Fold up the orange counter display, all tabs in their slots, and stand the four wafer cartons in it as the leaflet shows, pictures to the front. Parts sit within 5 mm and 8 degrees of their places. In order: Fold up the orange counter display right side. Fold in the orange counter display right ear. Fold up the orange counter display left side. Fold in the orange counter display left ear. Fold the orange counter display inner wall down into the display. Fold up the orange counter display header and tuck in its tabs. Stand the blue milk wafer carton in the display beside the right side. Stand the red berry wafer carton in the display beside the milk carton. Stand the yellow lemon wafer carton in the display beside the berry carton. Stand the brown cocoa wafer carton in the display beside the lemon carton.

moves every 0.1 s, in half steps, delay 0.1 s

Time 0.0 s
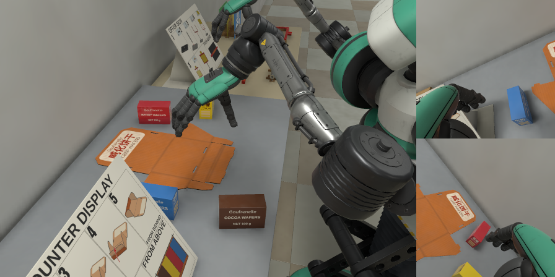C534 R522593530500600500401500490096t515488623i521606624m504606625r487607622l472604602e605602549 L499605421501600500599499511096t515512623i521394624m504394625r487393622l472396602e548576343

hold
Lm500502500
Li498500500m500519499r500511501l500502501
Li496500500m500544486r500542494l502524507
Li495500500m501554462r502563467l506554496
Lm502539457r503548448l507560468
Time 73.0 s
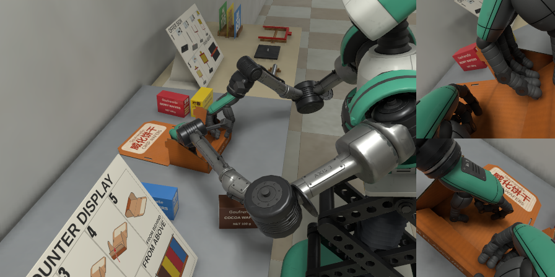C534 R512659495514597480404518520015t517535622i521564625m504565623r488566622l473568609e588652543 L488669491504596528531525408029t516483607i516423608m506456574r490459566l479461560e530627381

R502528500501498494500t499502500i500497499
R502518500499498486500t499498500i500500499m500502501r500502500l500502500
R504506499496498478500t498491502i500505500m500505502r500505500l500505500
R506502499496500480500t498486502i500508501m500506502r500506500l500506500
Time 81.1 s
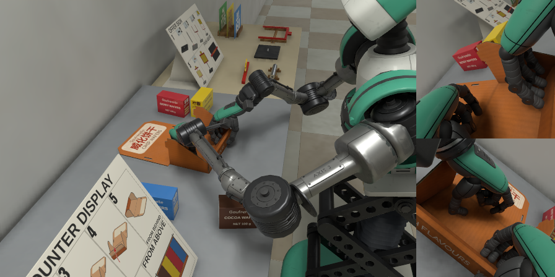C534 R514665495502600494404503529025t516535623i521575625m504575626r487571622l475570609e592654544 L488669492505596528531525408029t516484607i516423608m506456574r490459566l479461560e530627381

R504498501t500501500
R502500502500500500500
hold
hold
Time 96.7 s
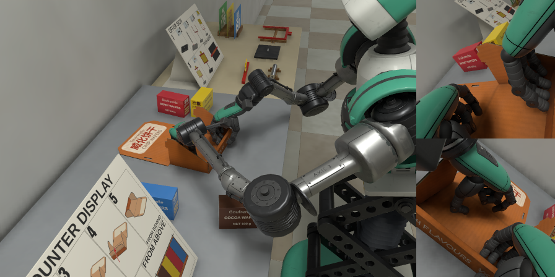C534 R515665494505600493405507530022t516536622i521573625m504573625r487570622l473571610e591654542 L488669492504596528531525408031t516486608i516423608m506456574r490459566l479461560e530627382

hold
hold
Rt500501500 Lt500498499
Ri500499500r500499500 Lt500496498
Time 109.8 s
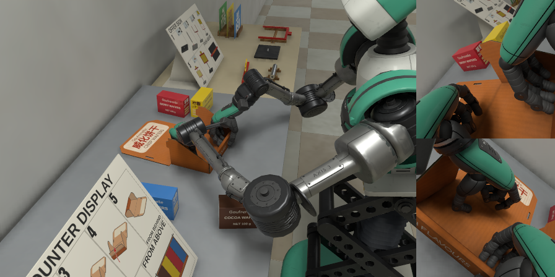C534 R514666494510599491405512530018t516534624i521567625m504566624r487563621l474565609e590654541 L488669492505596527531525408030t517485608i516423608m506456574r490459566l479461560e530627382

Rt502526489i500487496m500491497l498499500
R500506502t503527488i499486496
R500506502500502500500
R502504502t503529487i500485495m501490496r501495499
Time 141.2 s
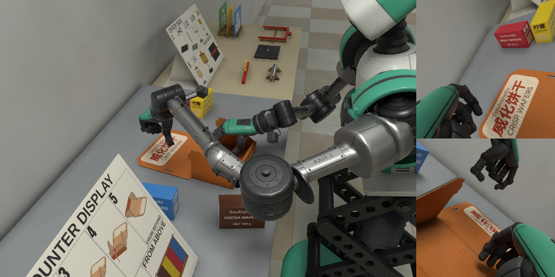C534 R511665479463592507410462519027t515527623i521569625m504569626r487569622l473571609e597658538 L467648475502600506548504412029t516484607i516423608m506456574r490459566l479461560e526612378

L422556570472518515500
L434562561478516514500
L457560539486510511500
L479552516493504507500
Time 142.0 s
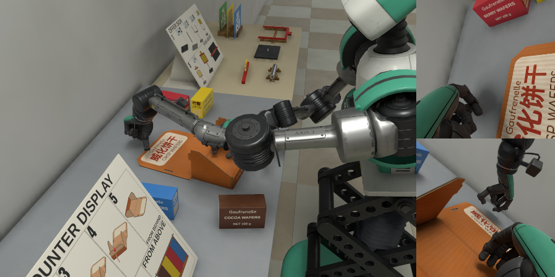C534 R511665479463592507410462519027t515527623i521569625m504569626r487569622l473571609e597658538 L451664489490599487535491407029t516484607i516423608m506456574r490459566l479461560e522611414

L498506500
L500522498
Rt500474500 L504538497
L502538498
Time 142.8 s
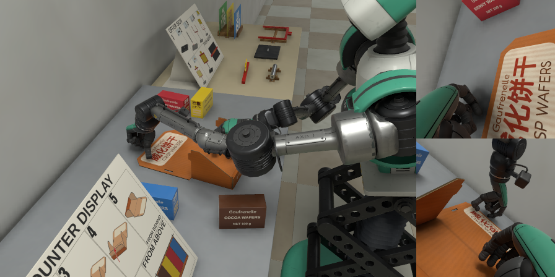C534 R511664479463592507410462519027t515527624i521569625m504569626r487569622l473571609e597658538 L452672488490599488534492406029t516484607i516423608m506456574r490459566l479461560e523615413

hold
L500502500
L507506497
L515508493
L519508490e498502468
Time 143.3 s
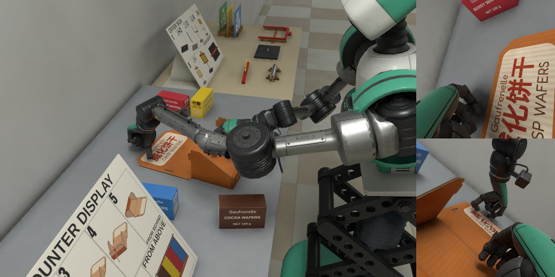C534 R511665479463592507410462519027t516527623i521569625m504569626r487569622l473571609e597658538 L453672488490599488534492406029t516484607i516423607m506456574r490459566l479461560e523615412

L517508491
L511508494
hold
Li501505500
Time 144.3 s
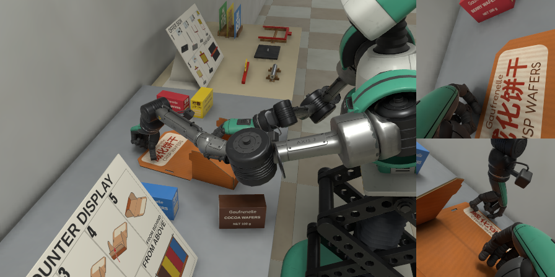C534 R511664479463593507409462519029t516525624i521569625m504569626r487569622l473571609e597658538 L456671486490599488535492407030t516484607i515420608m506456574r490459566l479461560e522615406

Rt499478502 L506476499
L508466498i502508498
Rt499479501 L514454497i502509497
L516446497
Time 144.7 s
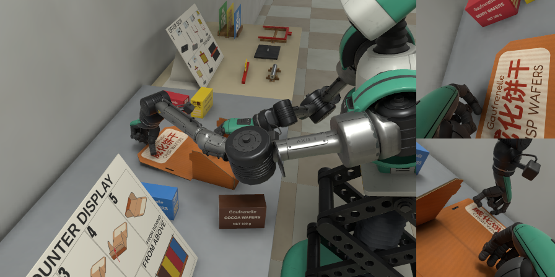C534 R511664479463593507409462519029t516524625i521569625m504569626r487569622l473571609e597658538 L456665486490599488535492407030t516484607i516421608m506456574r490459566l479461560e522613405

Rt499480501 L514464497
Rt499481501 Li502509497
hold
Rt499482501
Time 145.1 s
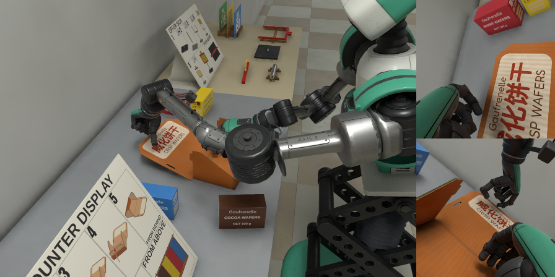C534 R512664479463593507409462519029t515524624i521569625m504569626r487569622l473571609e597658538 L458657485489599488535492407029t516484607i516422608m506456574r490459566l479461560e521611402

L508498498
L521466492
Rt499483501 L538432487i502509497e497472462
L555418479e498466449
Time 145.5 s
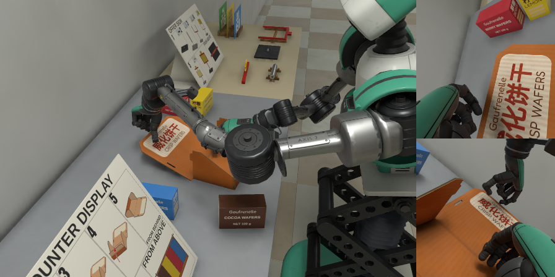C534 R512664479463593506409463519029t516524624i521569625m504569626r487569622l473571609e597658538 L459652484489599488536492407030t516484607i516421608m506456574r490459566l479461560e521610401

Rt499484502 L566424473
L575438467497502496500
Rt498485502 L581450464
L583466464i501508500
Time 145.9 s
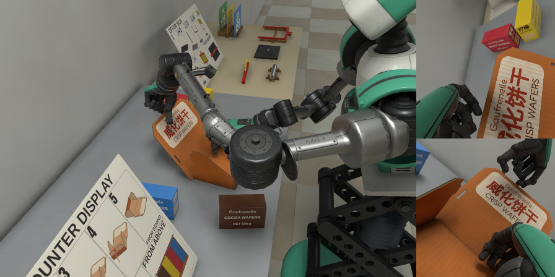C534 R512664479463593507409463519028t516525624i521569625m504569626r487569622l473571609e597658538 L472634479489599489536494407028t516484607i517424605m506456574r490459566l479461560e521603390

L579476464i500503502
L567476469i499494503
Rt499484502 L558484475i499493502e514488459
L549492478i499495501
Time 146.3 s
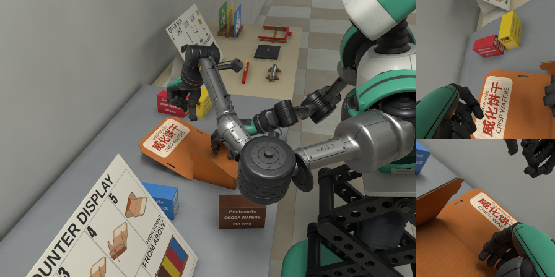C534 R512664479463593507409462519028t515526624i521569625m504569626r487569622l473571609e597658538 L488629471489599488535492407027t516484607i517427607m506456574r490459566l479461560e524602378

L539494482
L533500483i500499500
L526502487i500499500
L515502493
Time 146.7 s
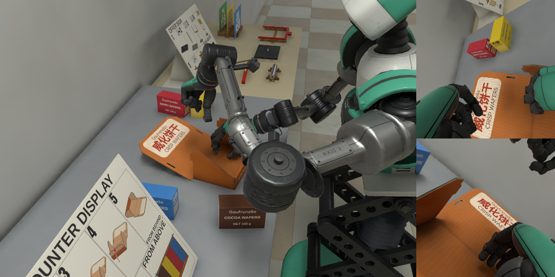C534 R512664479463593507409462519028t515526624i521569625m504569626r487569622l473571609e597658538 L497628467490599487535492407029t516484607i516423608m506456574r490459566l479461560e526601372

Rt499485502
hold
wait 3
L494504501
hold
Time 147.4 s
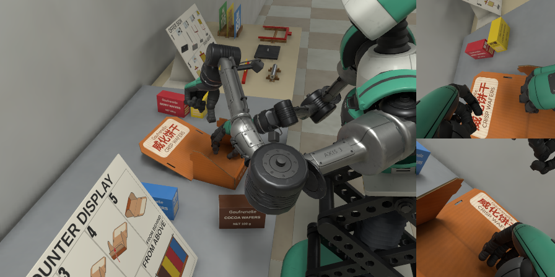C534 R512664479463593507409463519028t515526624i521569625m504569626r487569622l473571609e597658538 L498628467490599487535491407029t516484607i516423608m506456574r490459566l479461560e527601371

hold
hold
R495510505 L479504508
R496496503 L460504516
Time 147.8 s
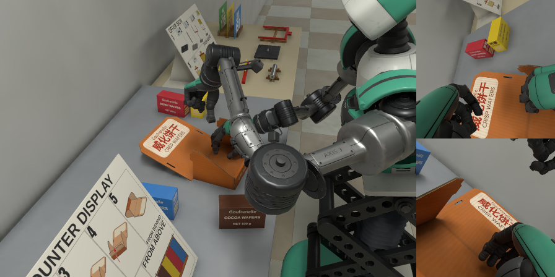C534 R512664479463593507409463519027t515526624i521569625m504569626r487569622l473571609e597658538 L498628467490599487535491407029t516484607i516423608m506456574r490459566l479461560e527601371

R502494500 L434506527
R509498496500496502500t498489501 L417508534
R512510498t498494500 L408516540
R506522499t499497500 L404528543500498502500e480500567
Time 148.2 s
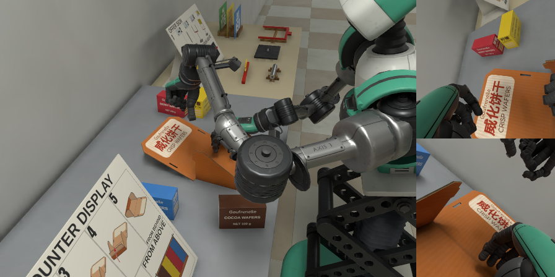C534 R512663479463593507409462518037t515517626i521569625m504569626r487569622l473571609e596658538 L483630473491599487534491407029t516484607i516423608m506456574r490459566l479461560e524602379

R502532500502500498500t499498500 L402544543e483504570
R498540502t500497500 L404556539e487510572
Rt501496500 L409564536
R493536505t502495501 L417562534
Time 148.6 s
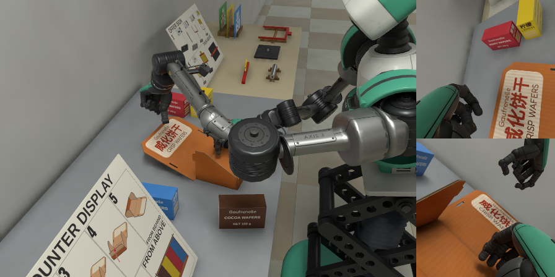C534 R514664478463593506409462518028t513526624i521569625m504569626r487569622l473571609e598659538 L465638482491599487535491407029t516484607i516423608m506456574r490459566l479461560e520602394

Rt501491502 L434550527
Rt501488503 L457534519
Rt501485503 L477516508
Rt501482504
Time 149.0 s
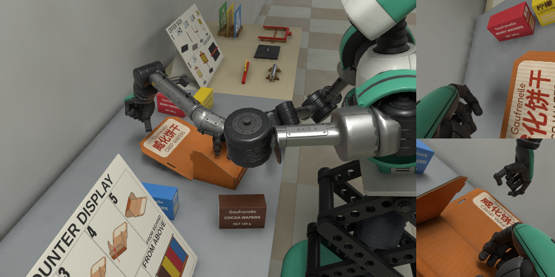C534 R513665478463593506409462518021t515533622i521569625m504569626r487569622l473571609e598659538 L454647487491599487535491407029t516484607i516423608m506456574r490459566l479461560e520605407

Rt501481504
Rt501480504
Rt501478503 L496506501
Rt501477503 L496518501
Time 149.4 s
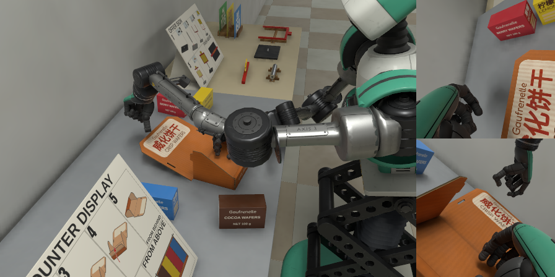C534 R513665478463593506409462518021t515533623i521569625m504569626r487569622l473571609e598659539 L453647487490599487535491407029t516484607i516423608m506456574r490459566l479461560e520605408

Rt501476503 L498530500
Rt501475503 L502540500
Rt501474503 L506544497
Rt501473503 L513536493
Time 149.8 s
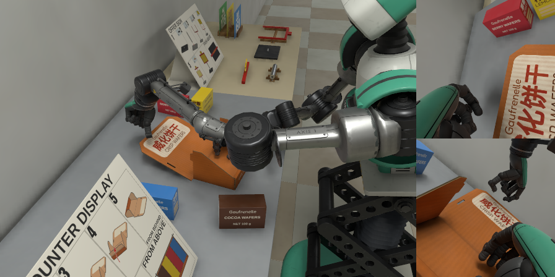C534 R513665478462592506409462518022t515532623i521569625m504569626r487569622l473571609e598659539 L454653487490599487536491407029t516484607i516423608m506456574r490459566l479461560e520607408

Rt501472503 L519522490
Rt501472503 L519512490
Rt501471503 L517504493
Rt501470502 L515488493
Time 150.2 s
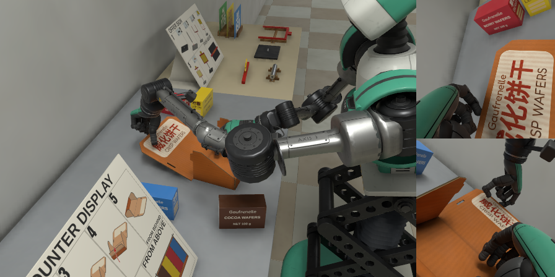C534 R513665478462592506409462518023t515531623i521569625m504569626r487569622l473571609e598659539 L458657485490599487536492407029t516484607i516422608m506456574r490459566l479461560e521611403

Rt501470502 L517470491e498482478
Rt501469502 L524452489i501503499
Rt501469502 L534442485i501504499
L545438481i501505499
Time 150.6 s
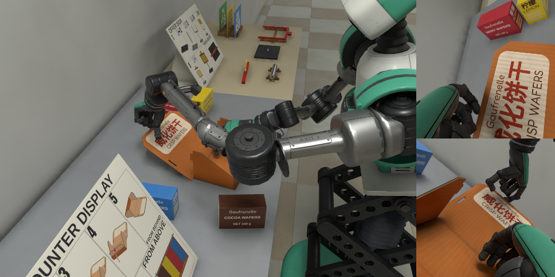C534 R513665479462592506409462518024t515530623i521569625m504569626r487569622l473571609e598658539 L462649483490599488536492407030t516484607i516420608m506456574r490459566l479461560e521608398

Rt501468501 L547440479
Rt501467501 L530460486i500503500
hold
Rt501467501 L498498500
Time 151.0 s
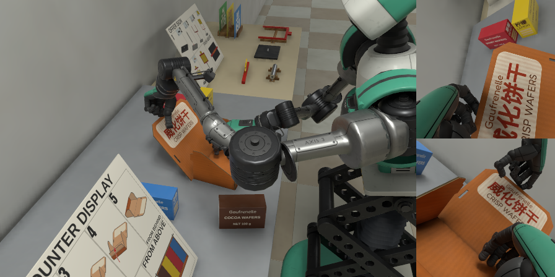C534 R513665479462592506409462518024t516529623i521569625m504569626r487569622l473571609e598658539 L470639479490599487536492407028t516484607i516424607m506456574r490459566l479461560e521605390

Rt501466501 Li500501500
hold
Li500499500
L500500498
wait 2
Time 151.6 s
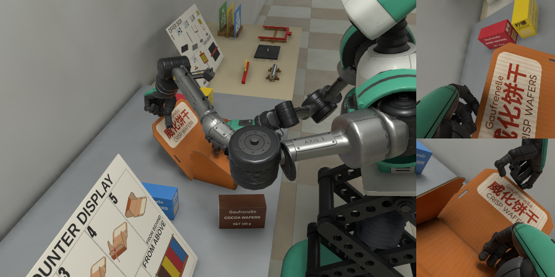C534 R512665479462592506409462518025t516529623i521569625m504569626r487569622l473571609e598658539 L470639480490599487535491407029t516484607i516423608m506456574r490459566l479461560e521604390

Rt500466501 L498500500
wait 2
Rt500467502 L530476486
L562454472i500500499
L577450465e513480440
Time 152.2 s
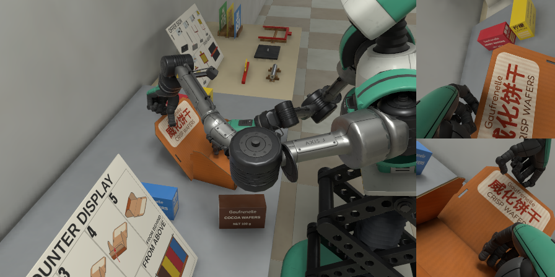C534 R512665479462592506409462518026t516528623i521569625m504569626r487569622l473571609e598658539 L474636478490599487536491407029t516484607i516423608m506456574r490459566l479461560e521604389

L575462467
L568474471
Rt501466501 L558484475
L549492478
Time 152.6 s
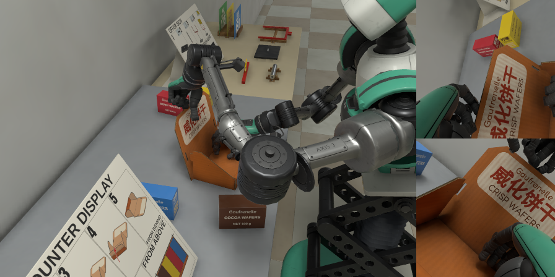C534 R512665479462592506409462518025t515529623i521569625m504569626r487569622l473571609e598659539 L489628471489599487536492407029t516484607i516422607m506456574r490459566l479461560e524601377

L541496482i500501500
L536498485
Rt500467500 L535500489i501504499
Rt499471500 L524502495i501506499
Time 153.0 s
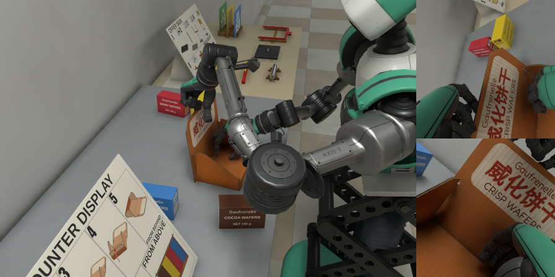C534 R513664478463593506409462518031t517523624i521569625m504569626r487569622l473571609e598659538 L497627466490599487537492407031t516484607i515418608m506456574r490459566l479461560e527601371

Rt498474500 L513502502i501507498
Rt497476501 Li501509498
Rt496478501 Li502510498
Rt496479501 Li502510498
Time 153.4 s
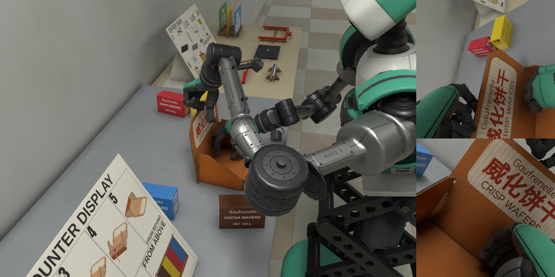C534 R513664478463593505409463518033t518521624i521569625m504569626r487569622l473571609e598659538 L498627465490599487537492408031t516484607i515418608m506456574r490459566l479461560e527601370

Rt496480501 Li502511497
Rt495482501 Li502511497
Rt495483501 Li502511497
Rt494483501 Li502511497
Rt494484502 Li502511497
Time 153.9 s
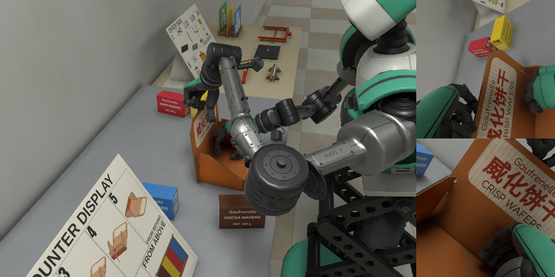C534 R513664478464593505409463518031t517523624i521569625m504569626r487569622l473571609e598659538 L498627466490599487537492408030t516484607i516421608m506456574r490459566l479461560e527601370

Rt494484502
Rt494485502
Rt493485502 L505506503i502510497
Rt493485502 L495500505
Rt493486502 L485490509
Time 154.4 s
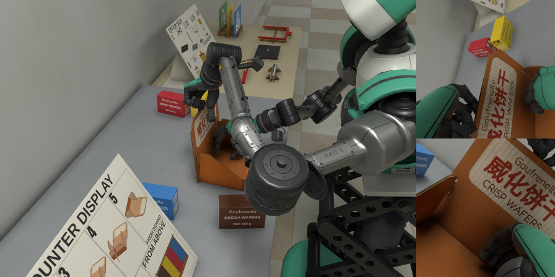C534 R514664477464593505409463518029t517525624i521569625m504569626r487569622l473571609e598659538 L498627466490599487537492408029t516484607i516422607m506456574r490459566l479461560e527601370

L481470510502506498500
R494536509t492486502 L483454507506506497500
Rt492486501 L503462504511510494500i501507498
L518484501519514490500i499495502
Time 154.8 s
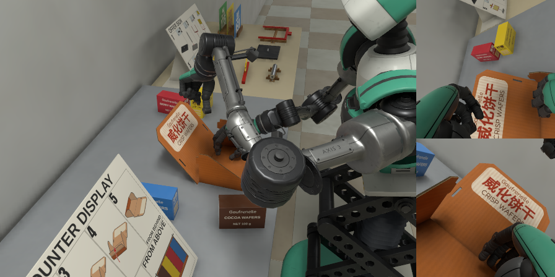C534 R514664477463593505409463518027t516527624i521569625m504569626r487569622l473571609e598659538 L496620467492599490534493406025t516484607i518431605m506456574r490459566l479461560e526599373

L529508501524518485500i499492503
Rt492484501 L535522501525520483500i499493502e525526461
L537538501525518483500
L535546499523518483500
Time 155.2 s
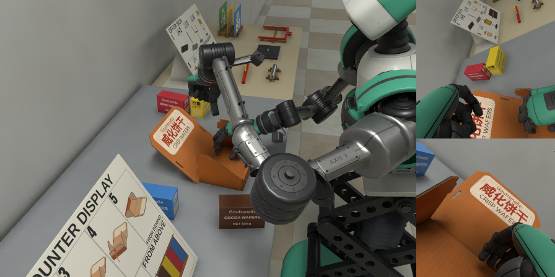C534 R514664477463593505409463518027t515527624i521569625m504569626r487569622l473571609e598659538 L504621468502600507522506403029t516484607i516424608m506456574r490459566l479461560e529603367

L529544501520514486500
Rt492484501 L519534502514510489500
L507520503507506495500
hold
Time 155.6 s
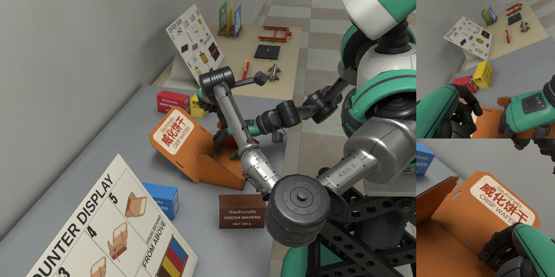C534 R514665477463593505409463518027t515527624i521569625m504569626r487569622l473571609e598659538 L510629468511598519514517402029t516484607i516423608m506456574r490459566l479461560e535609360

hold
Rt492483502
hold
L494504503
L493506503
Rt492483501
hold
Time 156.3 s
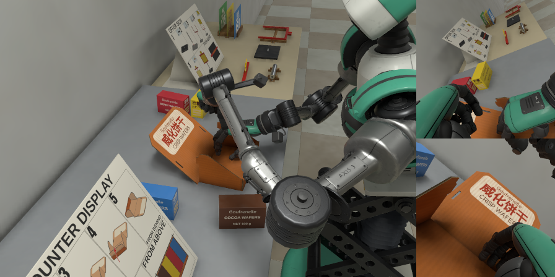C534 R514664477463593505409463518027t515527624i521569625m504569626r487569622l473571609e598659538 L510629468511598519513517402029t516484607i516423608m506456574r490459566l479461560e535610360

hold
R497510507504496499500e499494515 L490500492500498498500
R502482508504490499500e491490518 L484498483
R505436513503486495500e477484517 L487498486500498500500
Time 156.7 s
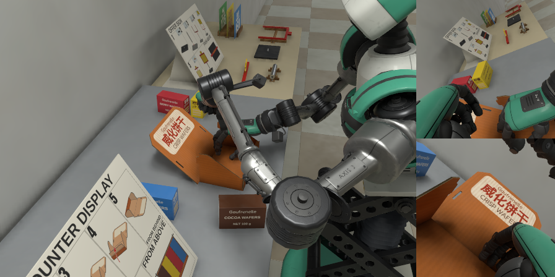C534 R514664478464593505408463516030t513523625i521569625m504569626r487569622l473571609e598658539 L509629467512598519514517403029t516484607i516423608m506456574r490459566l479461560e535610360

R508396523500486492500t498493500e459476510 L497500494
R503386536497488486500t505509499 L502504500
R495406548494484481500t507513499 L502514500
R485442558488472478500t505512499 L501524504
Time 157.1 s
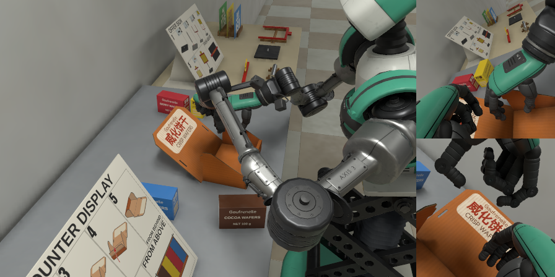C534 R515645483471596501405471507037t511517625i521569625m504568626r487569622l473571609e590654542 L508630466511598519515517403029t516484607i516423608m506456574r490459566l479461560e536610359

R480474563480458479500 L502532510
R480494565474452483500 L505544515
R482502563475452485500 L505554517
R486508552480464490500 L505550513
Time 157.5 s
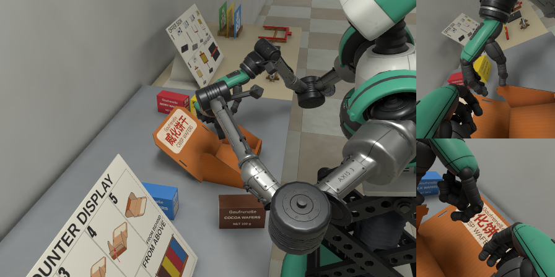C534 R511640496487597481403484482029t514525624i521569625m504569626r487569622l473571609e592650549 L509637468512598519515517403029t516484607i516423608m506456574r490459566l479461560e536612359

R491512536484478493500 L504546509502500500500
R498510519493490497500 L505558513509498506500e513518493
R499504506498496498500 L507580517516498509500e520526488
L507592513514500508500
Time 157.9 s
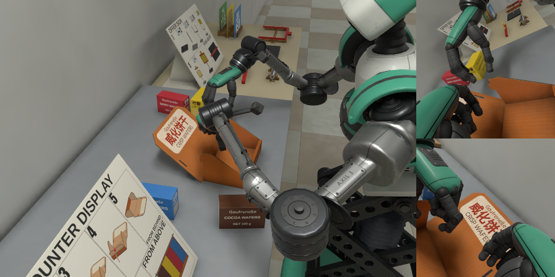C534 R510641502495596472406486468028t514525624i521569625m504569626r487569622l473571609e596649553 L510649471509597523515521403029t516484607i516423608m506456574r490459566l479461560e538616359

L503592506
L500574500
L500556498
L500540500
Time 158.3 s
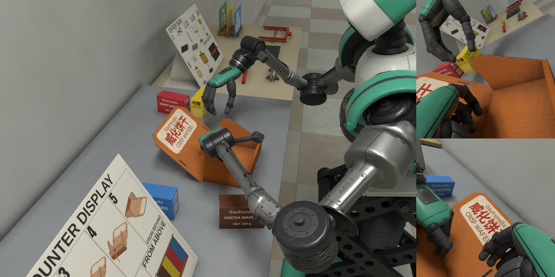C534 R510641502496596471406486468028t514525624i521569625m504569626r487569622l473571609e596649553 L510666472507596527514526404029t516484607i516423608m506456574r490459566l479461560e541623359

L500532500
L502536500500500498500
L504540501
L505538503
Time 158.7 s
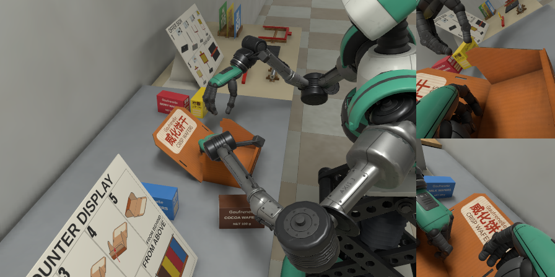C534 R511641501495596471406486468028t514525624i521569625m504569626r487569622l473571609e596649553 L509668472504597524514524404029t516484607i516423608m506456574r490459566l479461560e541624359

L507536503
hold
hold
hold
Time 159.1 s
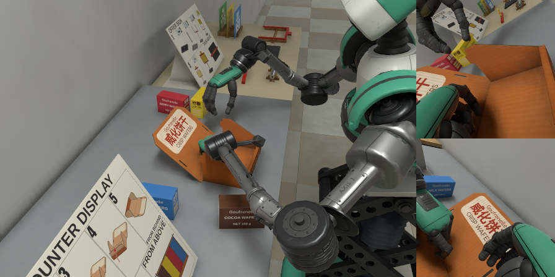C534 R511641502495596471406486468028t514525624i521569625m504569626r487569622l473571609e596649553 L509669471502597522515522404029t516484607i516423608m506456574r490459566l479461560e541623359

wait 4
R498502502 L507512505
R501502504 L510494508
R501502504500502500500 L523486526
R505500503 L534486540509498496500
